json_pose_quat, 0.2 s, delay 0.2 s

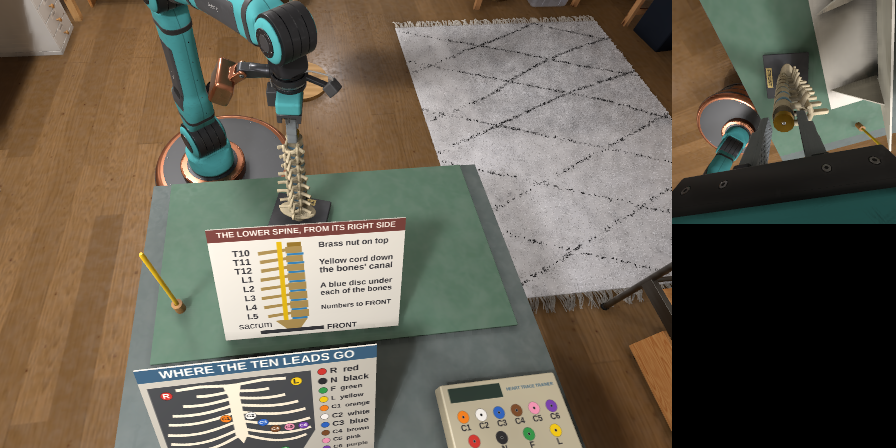R 205 592 361, 0 -1 -100, 81 59 -1, 33. Base. Camera 672 1024 989, -45 -29 -84, -60 80 4
{"arm": {"position": [0.205, 0.592, 0.361], "rotation": [0.001, -0.455, -0.891, 0.003], "gripper": 0.033}, "base": [0.000, 0.000, 0.000]}

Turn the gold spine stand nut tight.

{"arm": {"position": [0.205, 0.593, 0.361], "rotation": [0.000, 0.033, -0.999, 0.001]}}
